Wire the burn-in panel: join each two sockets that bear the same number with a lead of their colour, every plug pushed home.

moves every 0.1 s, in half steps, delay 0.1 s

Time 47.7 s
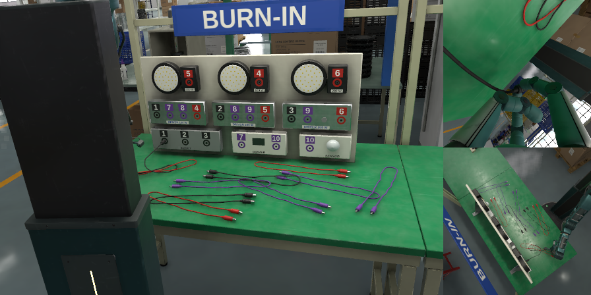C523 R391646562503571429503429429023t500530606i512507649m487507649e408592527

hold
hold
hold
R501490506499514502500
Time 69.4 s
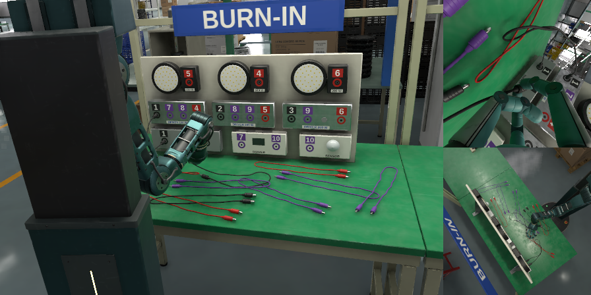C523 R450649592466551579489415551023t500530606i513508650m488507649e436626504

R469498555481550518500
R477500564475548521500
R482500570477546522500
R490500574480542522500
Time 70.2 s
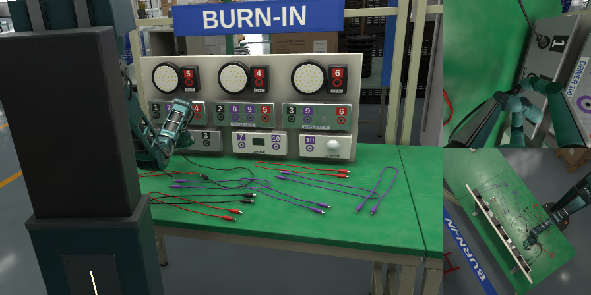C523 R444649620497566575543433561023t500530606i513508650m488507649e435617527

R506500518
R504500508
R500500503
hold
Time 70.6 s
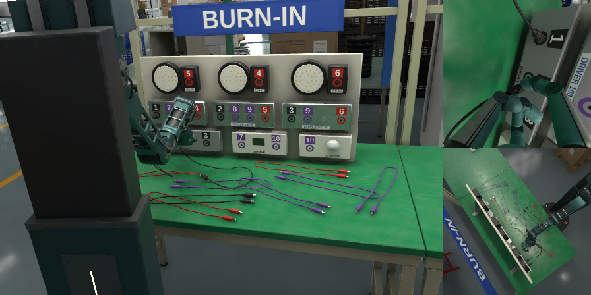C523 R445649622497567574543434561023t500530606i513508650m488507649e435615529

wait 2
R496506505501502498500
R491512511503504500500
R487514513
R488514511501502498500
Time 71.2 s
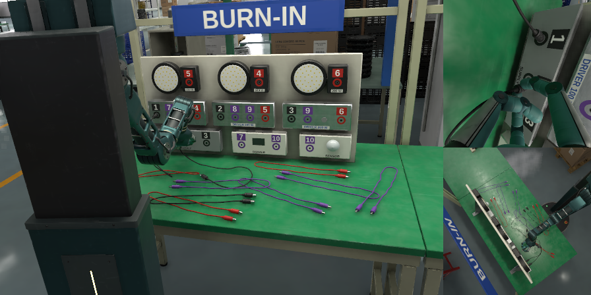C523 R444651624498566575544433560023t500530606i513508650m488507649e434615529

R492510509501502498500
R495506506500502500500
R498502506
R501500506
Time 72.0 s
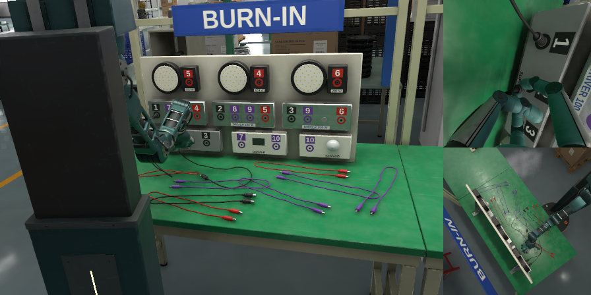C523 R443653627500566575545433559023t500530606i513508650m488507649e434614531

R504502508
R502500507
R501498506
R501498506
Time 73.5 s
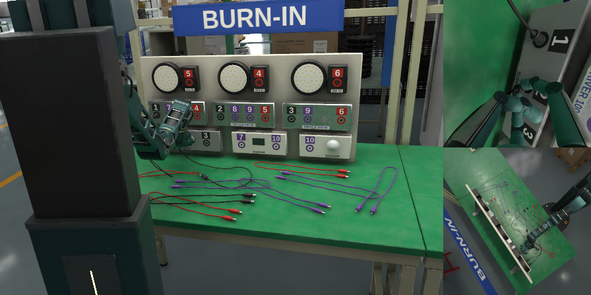C523 R443653629500565576545432558023t500530606i513508649m488507648e434613532

R505500519
R507500523
R507500523
R507500526
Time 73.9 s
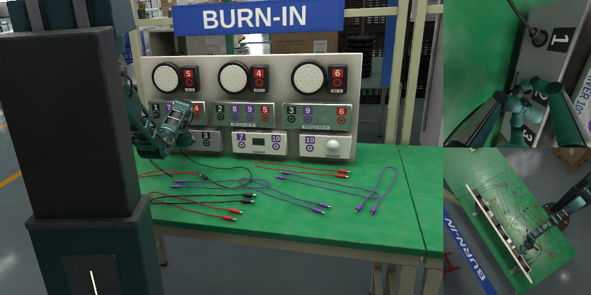C523 R444653630499564576544432558023t500530606i513508649m488507648e435612534

R509500530
R507500529
hold
hold
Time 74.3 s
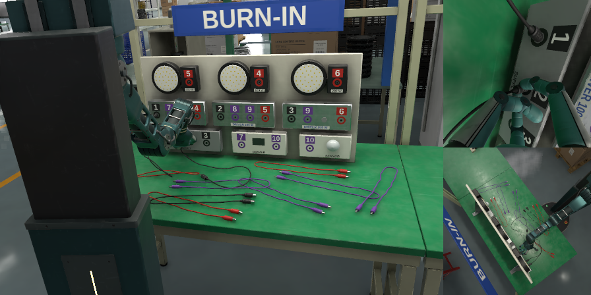C523 R444653632499565576544432558023t500530606i513508648m488507648e435611535

R504500514
R502500507
R500500503
R500500500
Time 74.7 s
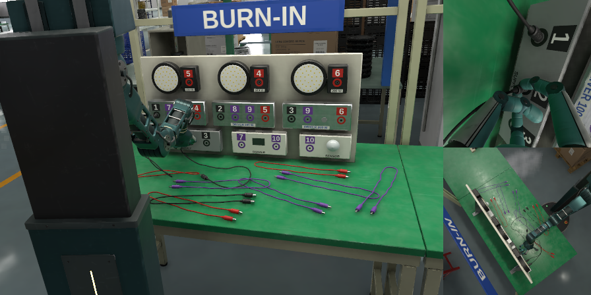C523 R444653631500564577544431557023t500530606i513508649m488507648e435612534

R498500499
hold
hold
hold
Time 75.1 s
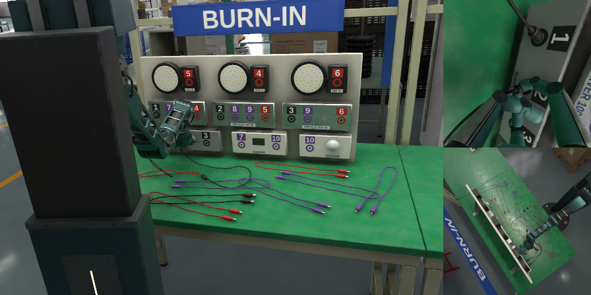C523 R444653631500564577544431557023t500530606i513508649m488507648e435612534

hold
R498500499
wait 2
Ri511507499m490506498
Ri510506498
R498500499i511506497m489506497
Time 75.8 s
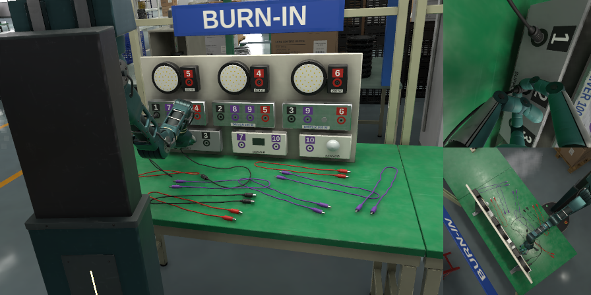C523 R444653631500564577544431557027t500530606i516509648m485508647e435612534

Rt500500501i509505501m488507501
Ri502501504m495503504
Ri498499505m501499505
Ri497498504m504498504
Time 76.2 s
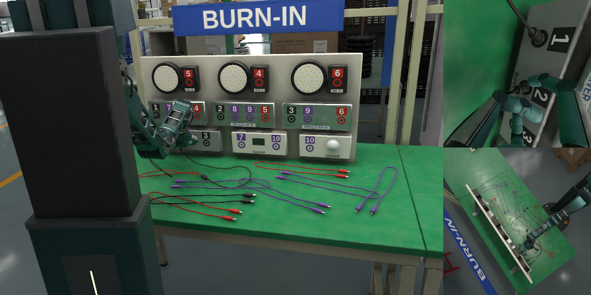C523 R444653631500564577544431557044t500530607i526515648m474515647e435612533

Rm503498503
Ri498499501m502499502
hold
hold
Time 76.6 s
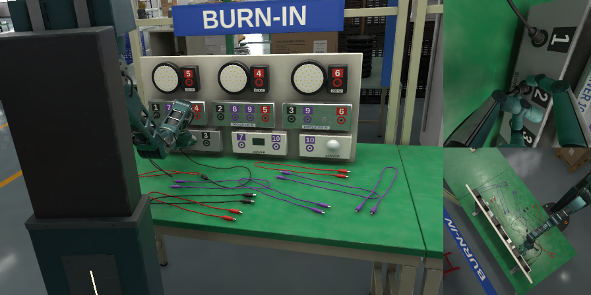C523 R444653631500564577544431557039t500530607i523513652m477513652e435612533

hold
R501482480
R501464457
R497460433
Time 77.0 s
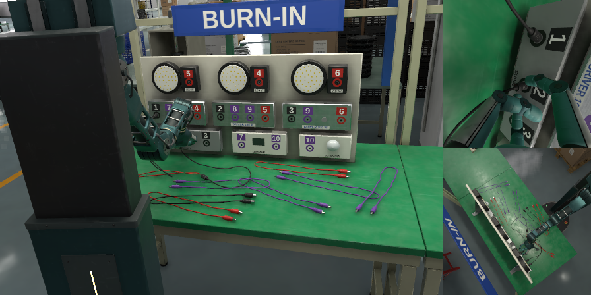C523 R444651628500564577544431557037t500530607i522513652m478513652e434613532

R490466423
R486478428
R487488443
R492496468
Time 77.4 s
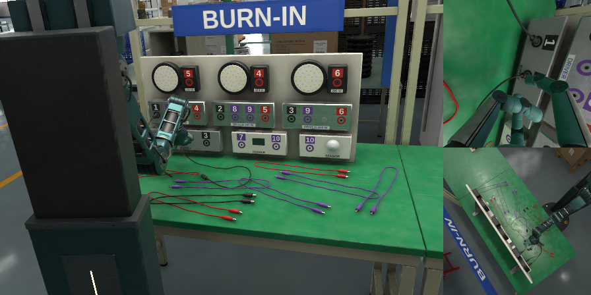C523 R442644612500564577544431557037t500530607i522513652m478513652e432621520

R498500490500500500500
hold
hold
hold
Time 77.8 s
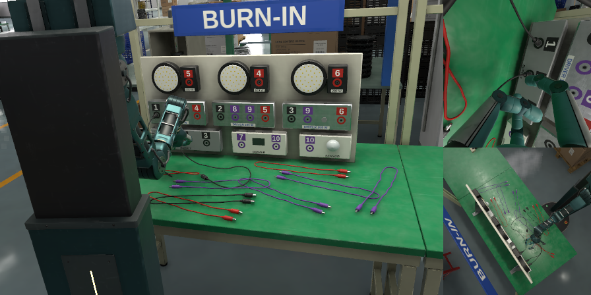C523 R441644611500564577544431557037t500530607i522513652m478513652e432622519

R500498500
R500494500
R500482500e500484500
R500466500e498466499
R500452500e500454500
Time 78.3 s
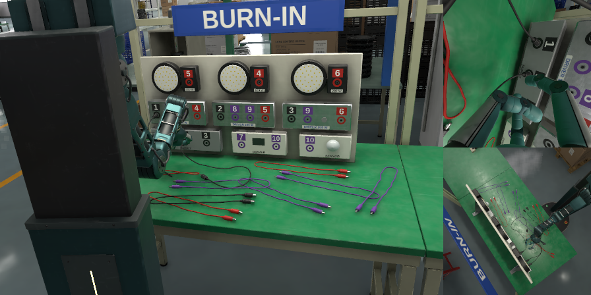C523 R441643611500564577544431557037t500530607i522513652m478513652e432621519

R500446500e500454503
R500450500e500456503
R500458500e500458500
R500462500e500460497
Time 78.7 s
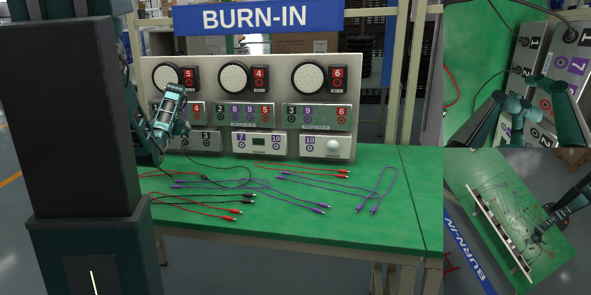C523 R441631611500564577544431557037t500530607i522513652m478513652e432609519

R500468500e498462496
R500482500e498472493
hold
hold
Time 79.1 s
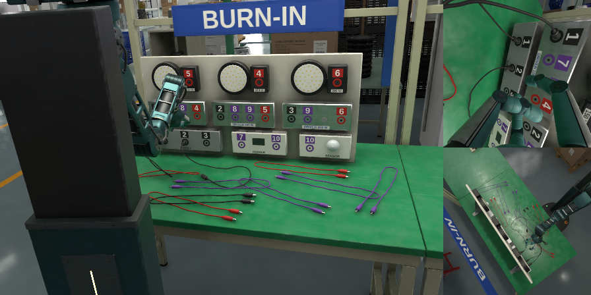C523 R441625611500564577544431557037t500530607i522513652m478513652e432603519

R500500500
hold
R501500498
R508512483501492498500
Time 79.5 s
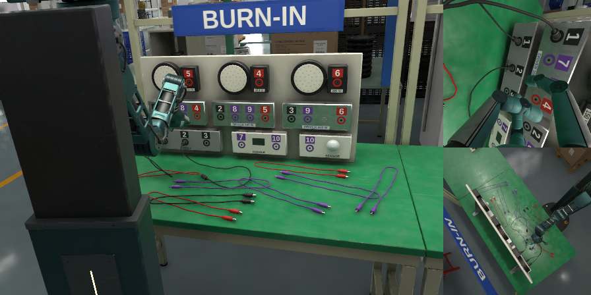C523 R441626611500564577544431557037t500530607i522513652m478513652e432603519

R516530464503480497500
R528548446502466494500
R539558432502456491500
R550560425500450487500
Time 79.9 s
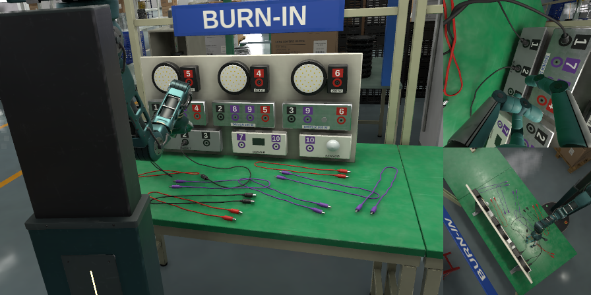C523 R445633602488563577531429563037t500530607i522513652m478513652e434606510

R558556428498446483500
R564546439499444476500
R568536447501444470500
R566532456502448468500
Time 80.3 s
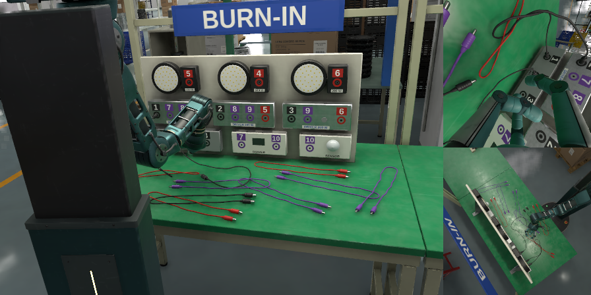C523 R458644588468566568495427568037t500530607i522513652m478513652e439606507

R560536464503454471500
R542542473503466480500
R523544485502480488500
R509536495502492494500
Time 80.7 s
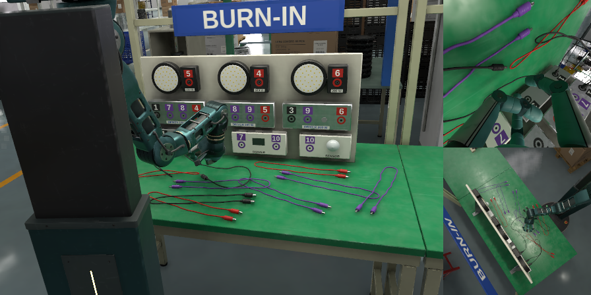C523 R469652580461570559463429560037t500530607i522513652m478513652e442605507

R503524500
hold
R498504499
R500500500
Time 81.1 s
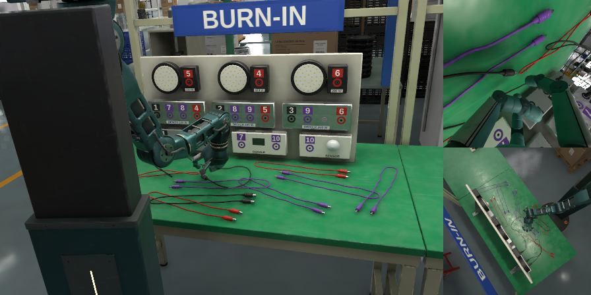C523 R469657580461570559461429559037t500530607i522513652m478513652e442606506

hold
hold
hold
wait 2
R501512498500496500500
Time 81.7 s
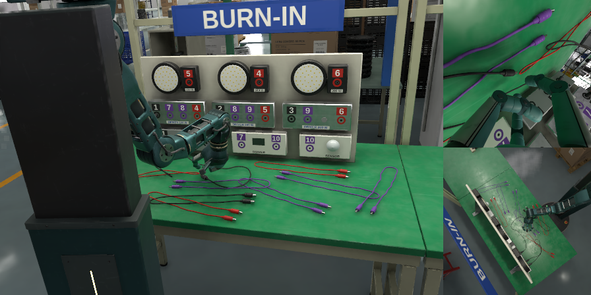C523 R469657580461571559461429559037t500530607i522513652m478513652e442606506

R500526497500494500500
R500536497500494500500
R500538497500494500500
R501534498498496499500
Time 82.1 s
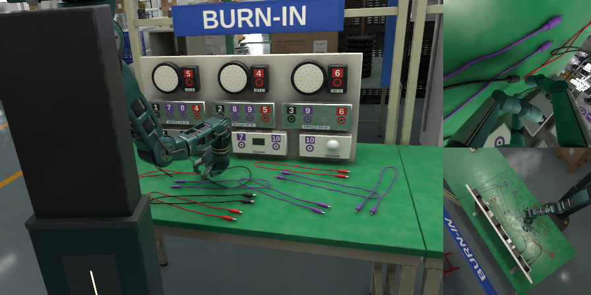C523 R469663580458570557459429557037t500530607i522513652m478513652e442605507

R501526498
R500518500
R500510500500500500500
R500504500
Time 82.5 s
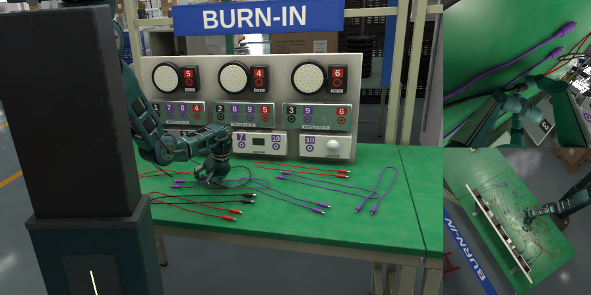C523 R469668579458571556458429557037t500530607i522513652m478513652e443605508

hold
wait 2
Ri490494500m508495500
Ri480488491m519489492
Ri478487487m522487487
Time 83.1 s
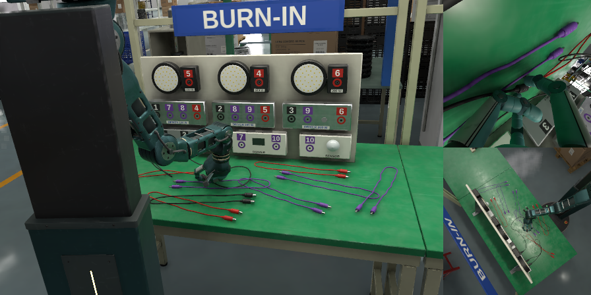C523 R469668579458571556458429557032t500530607i518510653m482511653e443605508

Ri478487486m522488486
Ri479488485m521488485
Ri479488485m521488485
hold
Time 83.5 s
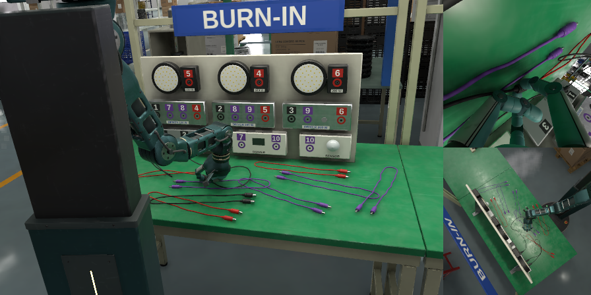C523 R469668579458571557458429557023t500530607i513507650m488507649e443605508

hold
Rt500500499
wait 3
R500488500
R500472500
R502450501
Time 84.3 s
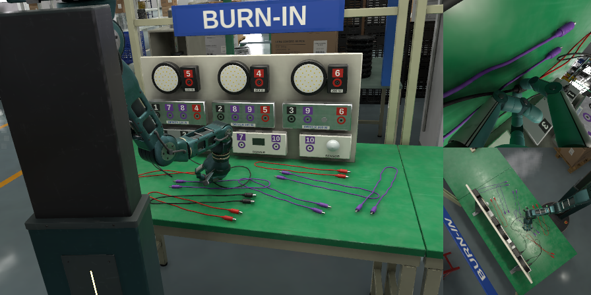C523 R469665579458571556458430557023t500530606i513507650m488507649e443605507

R500440500
R500456500
hold
R499498502
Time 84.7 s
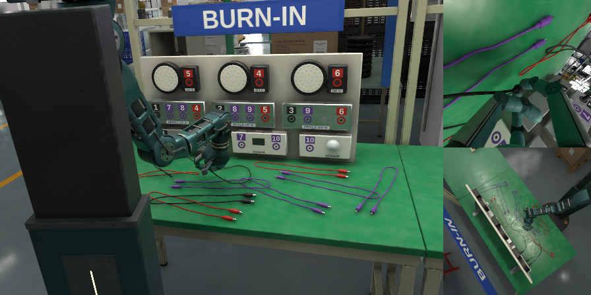C523 R469657579458571556457430557023t500530606i513507650m488507649e442605507

hold
R500498500
R500490500e500490500
R500474500e500474500
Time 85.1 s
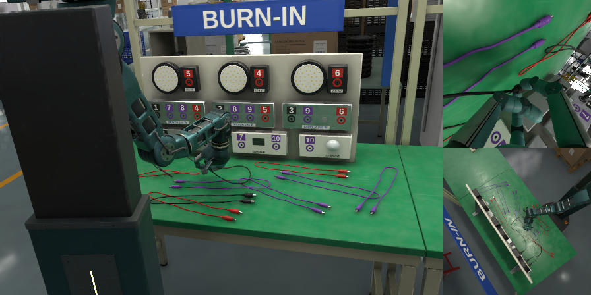C523 R469656579458571556458430557023t500530606i513507650m488507649e443605507

R500458500e500460500
R500450500e500456500
R500448500e500456500
R500454500e500458500
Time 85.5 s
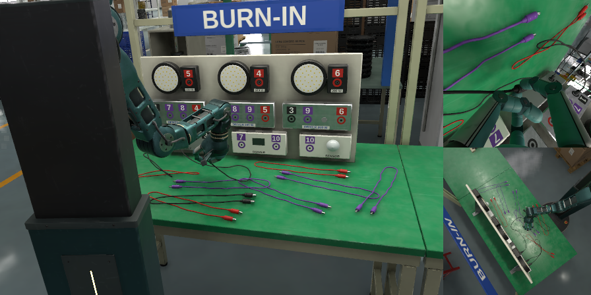C523 R469647579458571556458429557023t500530606i513507650m488507649e443598507

R500468500e500458500
Re500472500
R500498500
hold
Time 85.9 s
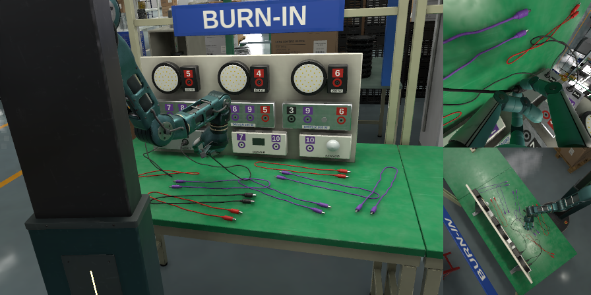C523 R469642579458571556458429557023t500530606i513507650m488507649e443590507

hold
hold
R504486511500514500500
R511474522500530500500
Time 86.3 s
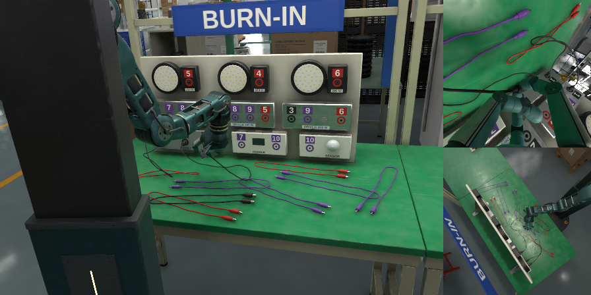C523 R470641580460571558460429558023t500530606i513507650m488507649e442590507

R515462532500544500500
R517456539500552500500
R518452545500556500500
R518452545500556500500
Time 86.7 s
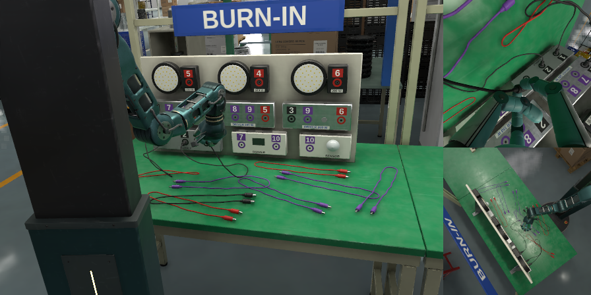C523 R473634587479571567479430568023t500530606i513507650m488507649e441590508

R520450549500558500500
R522452553502556501500
R522456559502550501500
R521464563500542500500
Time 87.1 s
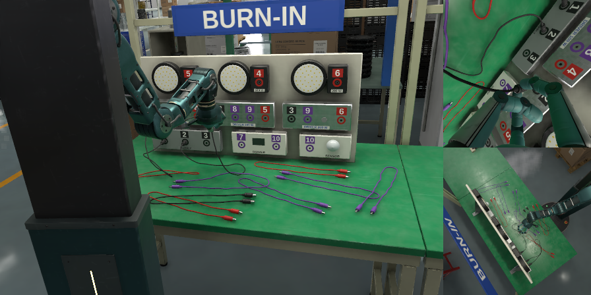C523 R479622600511571570511429570023t500530606i513507650m488507649e442586517

R519478559500526500500
R515490548500512500500
R511496532
R506498518
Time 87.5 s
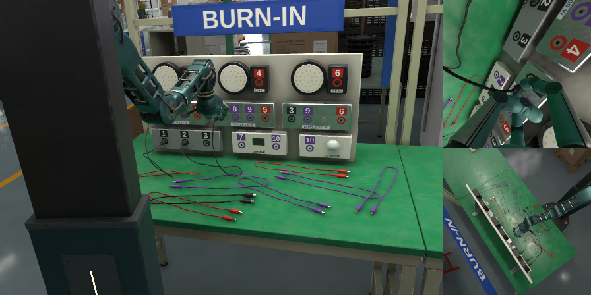C523 R482619609520571568520430568023t500530606i513507650m488507649e444582525

hold
hold
R500500500500502500500
hold
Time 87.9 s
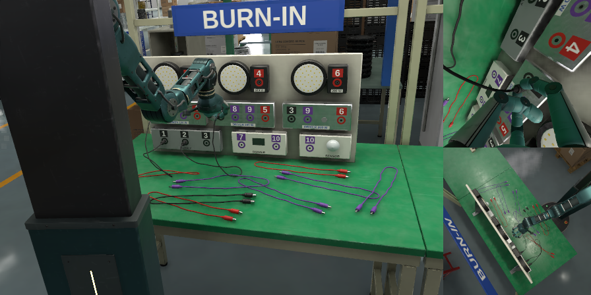C523 R483619611520571568520429568023t500530606i513507650m488507649e445580527

hold
hold
hold
R499506504
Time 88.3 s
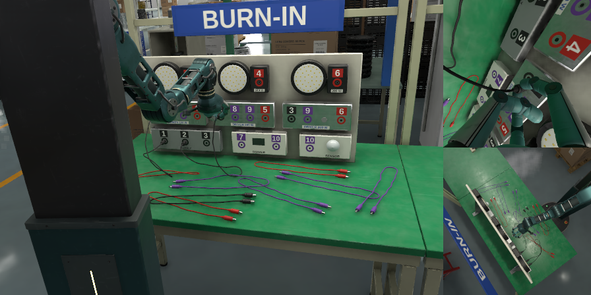C523 R483619611520571568520429568023t500530606i513507650m488507649e445580527

R497514510500502500500
R496518512501504498500
R497518510
R498512509500502500500
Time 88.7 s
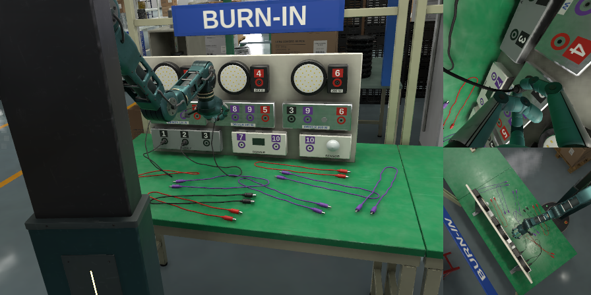C523 R482623613522570567521429567023t500530606i513507650m488507649e444580528

R501506506
R501502506
hold
R501500506
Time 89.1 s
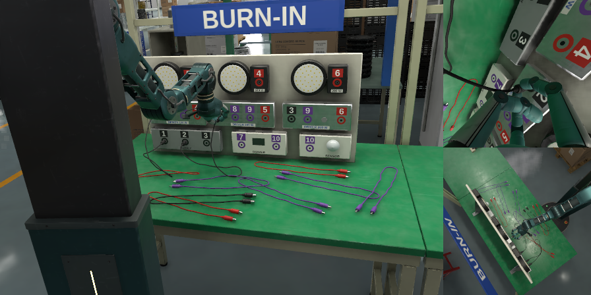C523 R482624614522571567522429567023t500530606i513507650m488507649e444579529

R502500507
R502500510
R502500507
R502500507
